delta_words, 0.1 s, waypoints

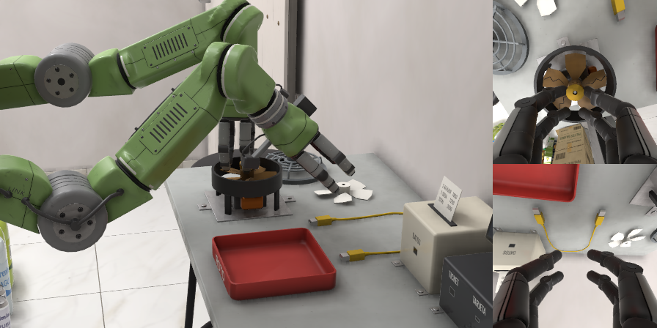R 137 486 1226, 64 73 25, -36 0 93, 36, tips 18 -26 147, 18 26 146, -18 26 146, -18 -26 147. L -17 526 1376, 0 100 0, -11 0 -99, 21, tips 18 18 147, 18 -18 147, -18 -14 146, -18 14 146. Base. Camera 609, 0 36 93, 100 0 0

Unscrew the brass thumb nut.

R right 0 open 1t500500500i500501501m500500500r500500500 L right 0 ccw 1 close 18t500469481i500543472m500537476r500463476 B499500500
